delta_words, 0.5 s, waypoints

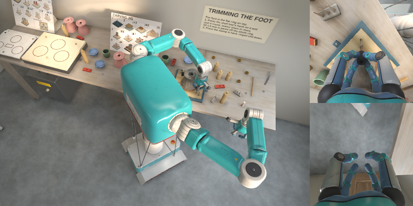R 472 1067 447, 0 100 0, 91 0 41, 27, tips 0 -20 123, 21 0 123, 0 20 123, -20 0 123. L 305 1159 827, 0 100 1, -29 1 -96, 14, tips 0 13 122, 13 0 122, 0 -14 122, -14 0 122. Base. Camera 1256, 0 86 52, 100 0 0

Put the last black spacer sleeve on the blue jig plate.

R right 0 open 1t500500500i499500500m500500500r500500500 L left 1 down 41 tipaway 0 close 14t500493497i490501496m500511494r512501494 B500500500
